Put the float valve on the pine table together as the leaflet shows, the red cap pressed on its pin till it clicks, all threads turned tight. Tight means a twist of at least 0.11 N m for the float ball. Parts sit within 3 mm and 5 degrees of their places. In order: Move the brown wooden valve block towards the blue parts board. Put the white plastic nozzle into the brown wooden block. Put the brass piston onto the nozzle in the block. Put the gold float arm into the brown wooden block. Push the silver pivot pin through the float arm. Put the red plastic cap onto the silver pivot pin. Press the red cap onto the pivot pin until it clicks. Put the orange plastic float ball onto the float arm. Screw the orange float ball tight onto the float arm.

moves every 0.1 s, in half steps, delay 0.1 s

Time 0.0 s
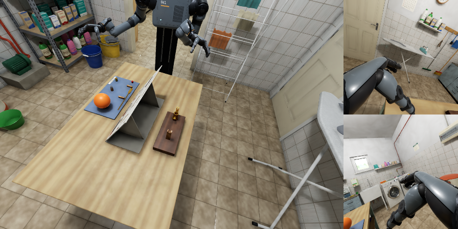C551 R380631508510536407411461475096t517487622i529606624m506607625r482607621e449627629 L572620486499553415400502503096t517513622i529394624m506393625r482393621e572650593

hold
R500496500 L500496500
R500486500e500488500 L500486500e500488500
R500474500e502474499 L500474500e501472502
R500464500e502462499 L500464500e501460502
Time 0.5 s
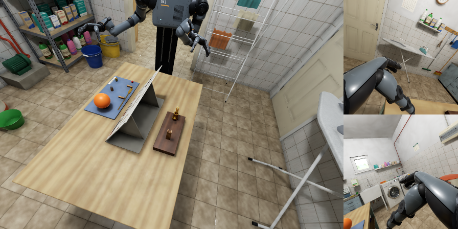C551 R380627508510536407411461476096t517487622i529606624m506607625r482607621e449624629 L572616486499553415400502503096t517513622i529394624m506393625r482393621e572647593

R500454500e498456501 L500456500e497458497
R500448500e495452504 L500448500e495458494
R500450500e497454503 L500450500e496458495
R500456500e500458500 L500456500e499458498
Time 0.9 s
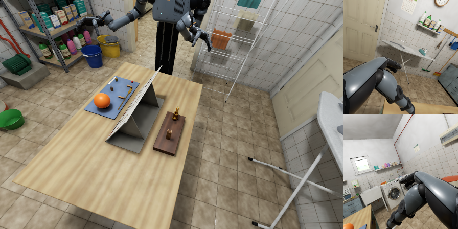C551 R380617508510536407411461476096t517487622i529606624m506607625r482607621e449614630 L572606486499553415400502503096t517513622i529394624m506393625r482393621e571638592

R500458500e500458500 L500458500e500458500
R500460500e500460500 L500460500e501458502
R502460499e502460499 L500460500e501458502
R500460500e502460499 L500460500e501458502
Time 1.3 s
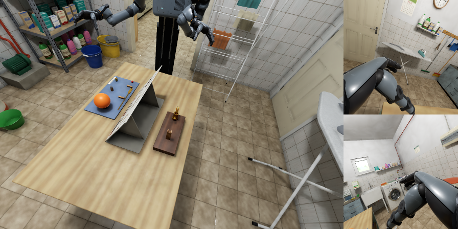C551 R380608508510536407411461475096t517487622i529606624m506607625r482607621e449605630 L572597486499553415400502503096t517513622i529394624m506393625r482393621e571629592

R500456500e500458500 L500458500e500458500
R500456500e500458500 L500456500e500458500
R501456502e500458500 L501456502e500458500
R501460502e501458502 L501458502e501458502
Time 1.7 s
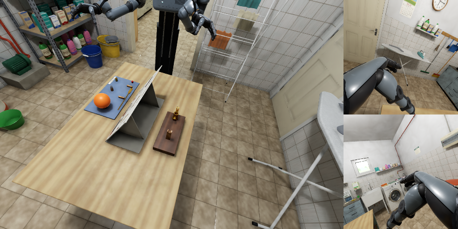C551 R380598508510536407411461476096t517487622i529606624m506607625r482607621e449595630 L572587486499553415400502503096t517513622i529394624m506393625r482393621e571619592

R500462500e502460499 L500462500e501458502
R502468499e503462497 L502468499e505458506
R500478500e505472496 L502478499e508464509
Re503486497
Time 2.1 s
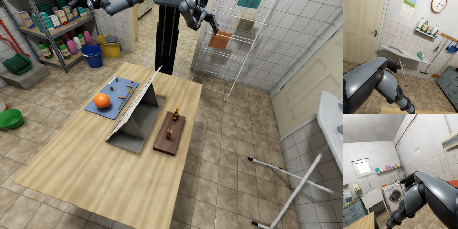C551 R380591508510536407411461475096t517487622i529606623m506607625r482607621e449587629 L572580486499553415400502503096t517513622i529394624m506393625r482393621e572611593

hold
hold
hold
hold
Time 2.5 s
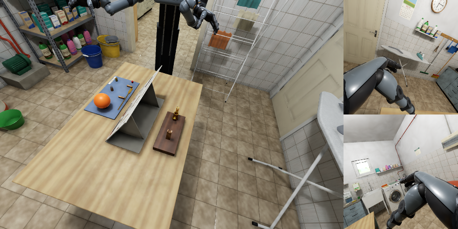C551 R380591508510536407411461475096t517487622i529606623m506607625r482607621e449587629 L572580486499553415400502503096t517513622i529394624m506393625r482393621e572610593

hold
Lr500502500
Lr502520501
Lr504551488
Lr505563459
Lr503545449
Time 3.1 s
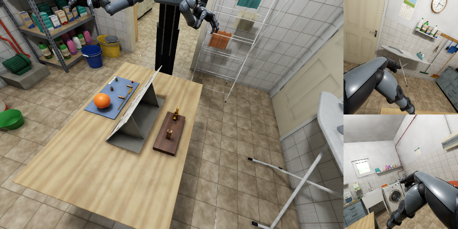C551 R380591508510536407411461475096t517487622i529606623m506607625r482607621e449587629 L572580486499553415400502503096t517513622i529394624m506393625r486443609e572610593

hold
hold
Lr500501494
Lr500499496
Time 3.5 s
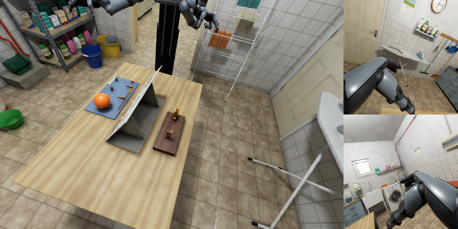C551 R380591508510536407411461475096t517487622i529606623m506607625r482607621e449587629 L572580486499553415400502503096t517513622i529394624m506393625r487460570e572610593

Rr500499500
Rr502480501 Lr500499498
Rr504448488
Rr505437459
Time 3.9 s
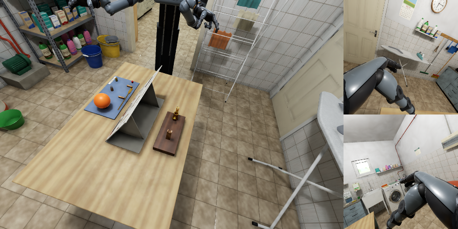C551 R380591508510536407411461475096t517487622i529606623m506607625r484584621e449587629 L572580486499553415400502503096t517513622i529394624m506393625r487459567e572610593

Rr503456448
Rr501483459
hold
Rr500500494
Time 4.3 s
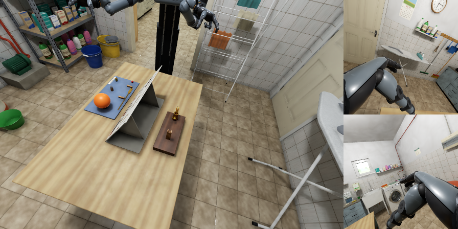C551 R380591508510536407411461475096t517487622i529606623m506607625r487540569e449587629 L572580486499553415400502503096t517513622i529394624m506393625r487460567e572610593

R502500499t500502501i500498501m500497500 L499502498t500497501i500502501m500503500
R508502488500498497500t500508502i499492501m500492500 L496508495504504499500t500492502i499508501m500508500e509502495
R518506478500496497500t500511502i499489501m500488500 L495516491507508499500t500488502i499511501m500512500e520502489
R528510464502492496500t500511501i499489500m500488500 L494526484513514500500t500490501i499511500m500512500e533502483
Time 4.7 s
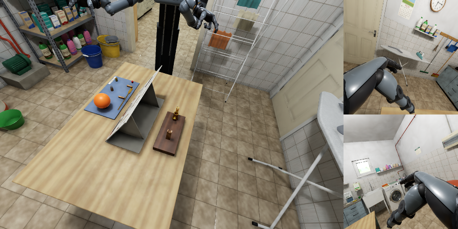C551 R382592506512536407411462474089t517494624i528598625m506600625r487540567e449588628 L571582485497555417400503506088t517506624i528402625m506400625r487460567e574611592

R539514453502490493500t500512500i499489500m500488500 L489536478517520499500t500489500i499511500m500512500e545502476
R551518443502488493500t500510500i499488500m500488500 L486546473522526498500t500490500i499512500m500512500e549500475
R563522435504484492500t500510500i499488500m500488500 L485554469526532497500t500490500i499512500m500512500e538498480
R574522432505482491500t500503500i500499500m500498500 L483558470527536498500t500490500i500505500m500505500e524498485
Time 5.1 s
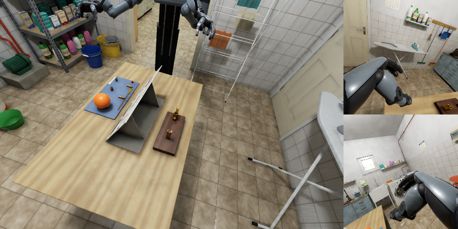C551 R393596494522537410412467465061t517507624i527584625m506585625r487540567e444590624 L567593480483568429403501525061t517493624i527416625m506415625r487460567e584611588

R580522434508480491500t500514499i500495500m500494499r500500498 L479560471527538498500t500497500i500504500m500505500e521498488
R584520439509478492500t500502500i500498500m500497500r500500499 L477558475524542498500t500498500m500502500e523496487
R588520443509478492500t500503500 L477556478523544499500t500501500i500501500m500501500e527496486
R593522449511478494500t500507500i500495500m500495500 L478554479523544502500t500494500i500503500m500503500r500500499e529496484
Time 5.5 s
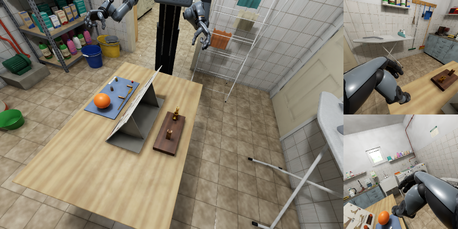C551 R412601480538540417417475450051t517513624i527580625m506580624r487540566e435592618 L562606475465580451415495553053t517489624i527420625m506419625r487460567e589610584

R595520455510476497500t500501500i500499500m500500501r500500501 L478550482520546502500t500499500i500501500m500501500r500501500
R598520461512474498500t500499500m500501500 L477544485517548504500t500497500i500502500m500502500r500501500
R597520467512474498500i500502500 L479538487514548507500t500500499i500499500m500499500r500500501
R598520474512472498500 L477532488509550508500
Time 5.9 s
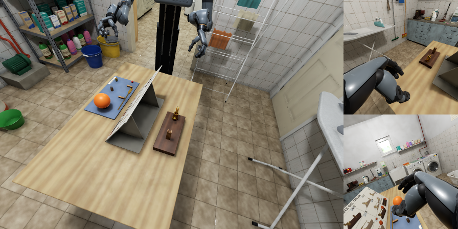C551 R434606472554545429427482434049t517514624i526579625m506580625r487540567e426591611 L556617472449583478439484578048t517486624i526421625m506421625r487460567e595608580

R601520482513472500500 L478524489506550511500
R602522489514472501500 L480514491500550513500t500501500
R601524494515470503500e443478449 L481504492497550515500
R601524503515468506500e442474444 L482494494493548516500
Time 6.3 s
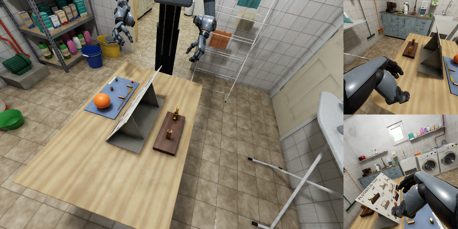C551 R457611469567552447443489418050t517513624i527580625m506580625r487540567e416589601 L551620471438579501475479594050t517487623i527420625m506420625r487460567e603605575

R597524511514468507500e450474443 L484484493488544520500
R588522516512470505500 L486478493485540520500
R576520517512474505500 L492472494484534518500
R562518519509476505500 L495472494484526518500
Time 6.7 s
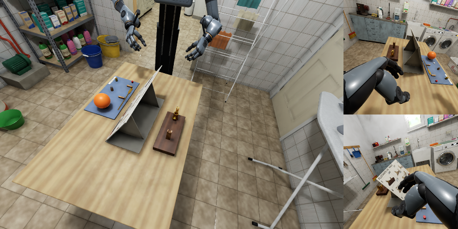C551 R477616473573559467463495407050t517513624i527580625m506580625r487540567e408585590 L548616470431571514507487599050t517487623i527420625m506420625r487460567e608602571

R551516521509480505500 L496472495484520516500
R541512518507484505500 L497476497487516513500
R530510514505486503500 L499482498492512509500
R519506510504490502500 L499486498494508505500
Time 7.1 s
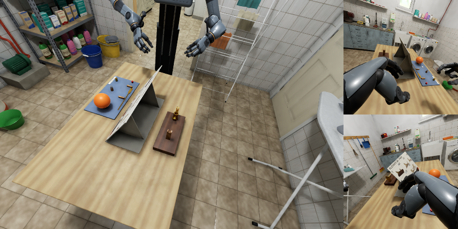C551 R486620477575564480475499403050t517513624i527580625m506580625r487540567e404582583 L547611469426565517520498598050t517487623i527420625m506420625r487460567e610601570

R512502505 L499492498495506504500
R505502503501498502500
L500498500
hold
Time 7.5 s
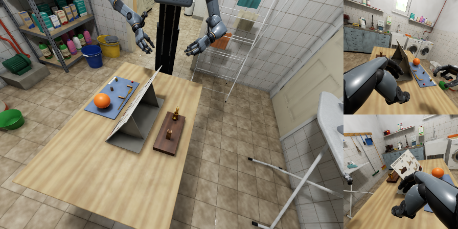C551 R488620478574564483477500403050t517513624i527580625m506580625r487540567e404581582 L547610469425564518523500597050t517487623i527420625m506420625r487460567e610601569

hold
hold
B500500504
B500500511
B500500521
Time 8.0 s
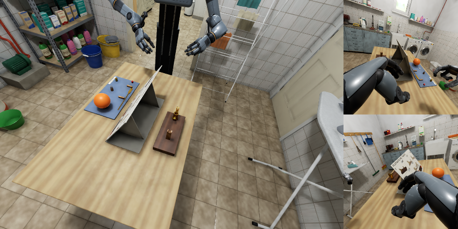C551 R489620478575564484478500402050t517513624i527580625m506580625r487540567e404581580 L548610469425564517522500598050t517487623i527420625m506420625r487460567e610601570

R503500500 L501500502 B500500529
B500500536
L503500500 B500500543
L503500500 B500500550
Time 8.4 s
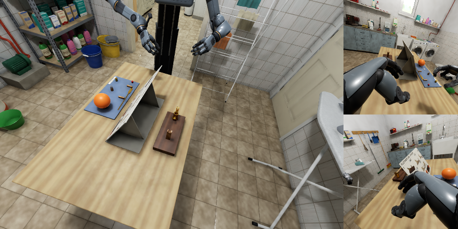C551 R501620475576564491489500401050t517513624i527580625m506580625r487540567e406582569 L561610473424564509511500599050t517487623i527420625m506420625r487460567e612601580

B500500556
L501500502500498500500 B500500561
R503498500 B500500567
B500500572
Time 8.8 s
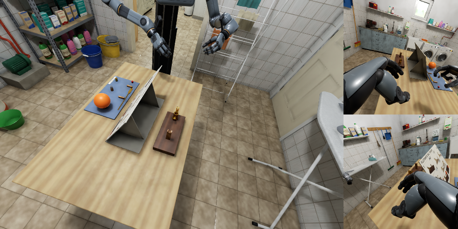C551 R523620474576564505507500400050t517513624i527580625m506580625r487540567e412582549 L582610483424564494492500600050t517487623i527420625m506420625r487460567e613601598

B500500575
B500500578
B500500581
L501500502 B500500583
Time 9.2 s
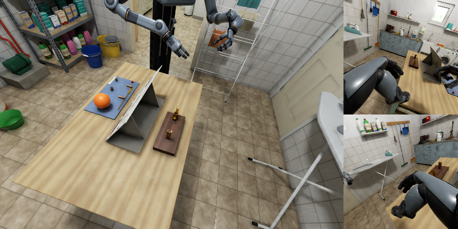C551 R551620479573564523530500405050t517513624i527580625m506580625r487540567e426582525 L606610502427564476469500595050t517487623i527420625m506420625r487460567e609601620

B500500584
B500500584
B500500582
B500500580
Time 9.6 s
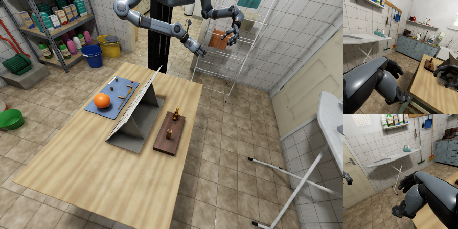C551 R579620492565564541553500415050t517513624i527580625m506580625r487540567e446582505 L627610527435564459446500584050t517487623i527420625m506420625r487460567e600601643

B500500579
B500500575
B500500571
B500500566
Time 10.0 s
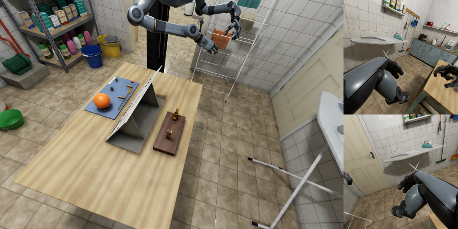C551 R601620508554564554571500430050t517513624i527580625m506580625r487540567e468582491 L639610554446564445428500570050t517487623i527420625m506420625r487460567e586601660

L499500498 B500500561
B500500555
R499500498 B500500548
L499498498 B500500541
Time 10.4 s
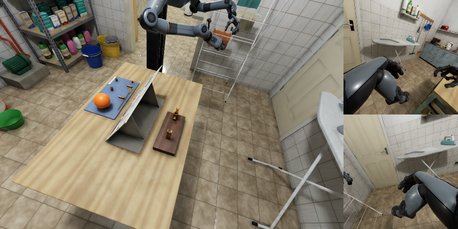C551 R614620524544564563582500443050t517513624i527580625m506580625r487540567e486582484 L644610576457564437418500557050t517487623i527420625m506420625r487460567e574601671

B500500533
B500500526
R499500498 L500500497 B500500518
B500500511
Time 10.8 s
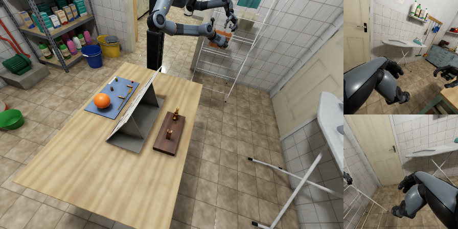C551 R619620532538564566587500450050t517513624i527580625m506580625r487540567e496582482 L645610586462564433413500549050t517487623i527420625m506420625r487460567e567601675

R499500498 L500500497500502500500
L499500498 B500500501
B500500502
B500500504
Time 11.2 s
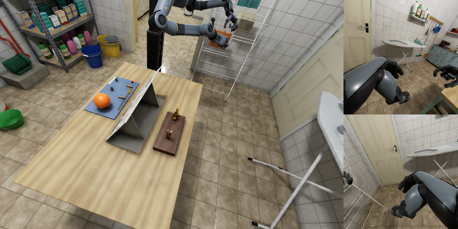C551 R620620533538564567587500451050t517513624i527580625m506580625r487540567e497581482 L645610587462564433413500549050t517487623i527420625m506420625r487460567e567601676

B500500507
B500500509
R500500500 B500500510
B500500511
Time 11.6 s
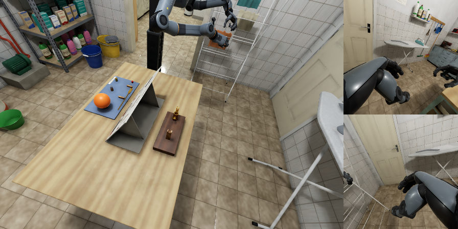C551 R621620535536564567588500453050t517513624i527580625m506580625r487540567e499581481 L645610590464564433412500547050t517487623i527420625m506420625r487460567e565601677

B500500512
B500500513
B500500514
B500500516
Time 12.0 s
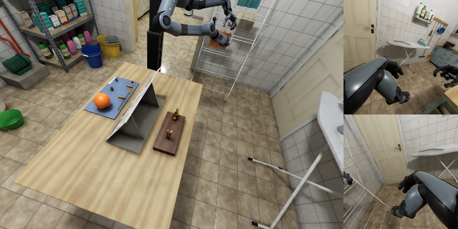C551 R624620539533564569590500456050t517513624i527580625m506580625r487540567e504581481 L645610595466564431410500544050t517487623i527420625m506420625r487460567e562601679

B500500517
B500500517
B500500517
B500500517
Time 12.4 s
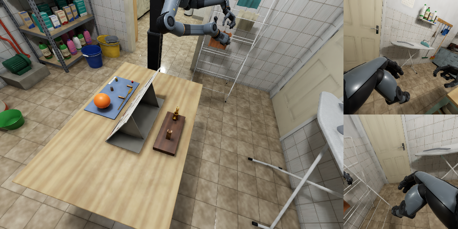C551 R626620545530564570592500461050t517513624i527580625m506580625r487540567e510581480 L645610602470564430408500539050t517487623i527420625m506420625r487460567e557601681

B500500517
B500500517
B500500517
B500500517
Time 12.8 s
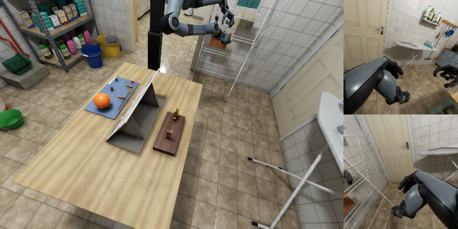C551 R629620551526564572594500466050t517513624i527580625m506580625r487540567e515581480 L644610608474564428406500534050t517487623i527420625m506420625r487460567e553601683

B500500517
B500500516
B500500515
B500500513
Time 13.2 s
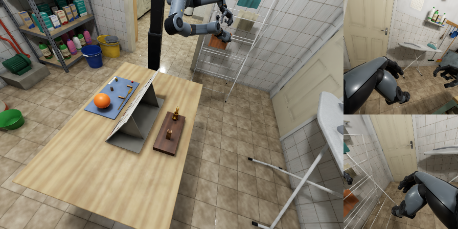C551 R631620556523564573596500470050t517513624i527580625m506580625r487540567e521581480 L644610615477564427404500530050t517487623i527420625m506420625r487460567e548601685

B500500512
B500500511
B500500510
B500500509
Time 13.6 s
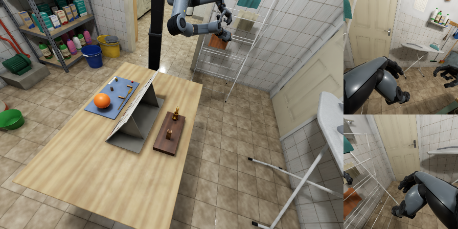C551 R632620560520564574597500474050t517513624i527580625m506580625r487540567e525581480 L643610619480564426404500526050t517487623i527420625m506420625r487460567e545601686

B500500507
B500500505
B500500503
B500500502
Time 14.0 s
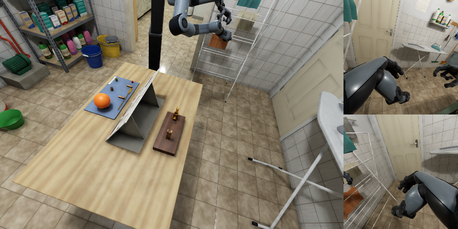C551 R632620562519564574597500475050t517513624i527580625m506580625r487540567e527581480 L642610621481564426403500525050t517487623i527420625m506420625r487460567e544601686

hold
B500500502
B500500503
B500500505
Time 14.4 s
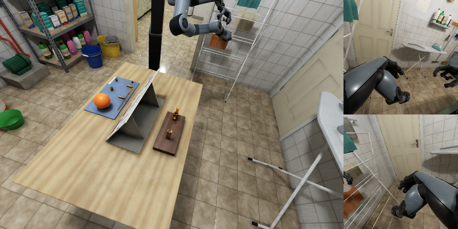C551 R633620563518564574597500476050t517513624i527580625m506580625r487540567e528581480 L642610622481564426403500524050t517487623i527420625m506420625r487460567e543601686

B500500506
B500500507
B500500508
B500500508
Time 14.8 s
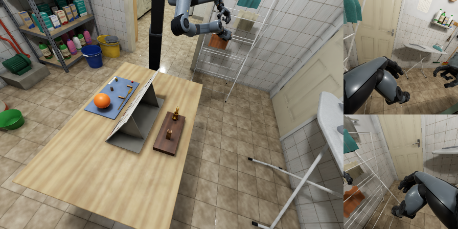C551 R633620565517564575598500478050t517513624i527580625m506580625r487540567e530581481 L642610624483564425402500522050t517487623i527420625m506420625r487460567e541601687

B500500508
B500500508
B500500507
B500500506
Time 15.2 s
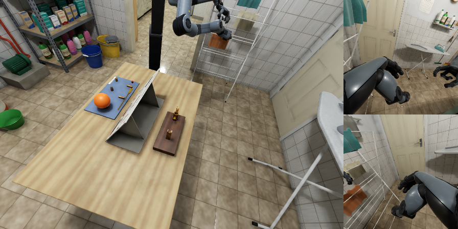C551 R634620568515564575598500480050t517513624i527580625m506580625r487540567e533581481 L641610627485564425402500520050t517487623i527420625m506420625r487460567e539601687

B500500504
hold
B500500501
hold
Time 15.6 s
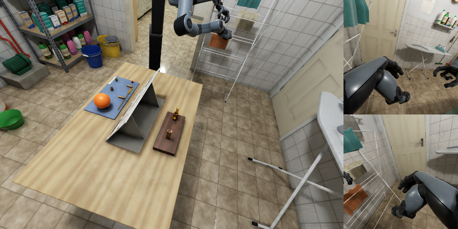C551 R634620569514564575598500481050t517513624i527580625m506580625r487540567e534581481 L641610628485564425402500519050t517487623i527420625m506420625r487460567e538601688

hold
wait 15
B501500499
B508500491
B522500474
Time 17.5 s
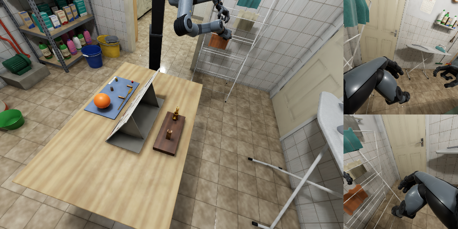C551 R634620569515564575598500481050t517513624i527580625m506580625r487540567e534581481 L641610628485564425402500519050t517487623i527420625m506420625r487460567e540601688

L506504498 B537498455
R513508497 L515508496 B547497443
R512506493 B550497441
L505502493 B546498449
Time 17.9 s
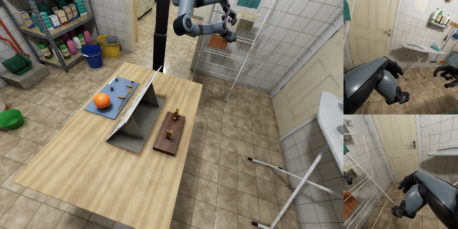C551 R646620553525565572595500467050t517513624i527580625m506580625r487540567e535581480 L662610611475564428405500532050t517487623i527420625m506420625r487460567e573601683

B536499461
R488494505 L487494503 B520499478
B506500493
R491496508 L489496509 B503500499
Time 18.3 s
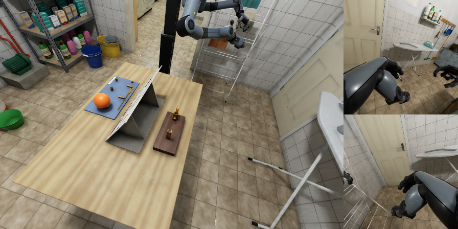C551 R655621540532564570591501458050t517513624i527580625m506580625r487540567e536581479 L676610596467564431409499542050t517487623i527420625m506420625r487460567e590601678

B506500496
R504502499 B511500490
L509504495 B515500485
B519499481
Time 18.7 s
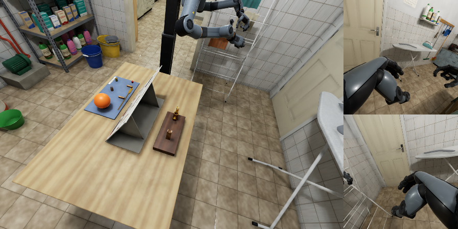C551 R656620538533564569590500456050t517513624i527580625m506580625r487540567e537582479 L678609594467564431410500544050t517487623i527420625m506420625r487460567e596601677

B523499478
R497498500 L497498500 B526499477
B529499476
B533499471
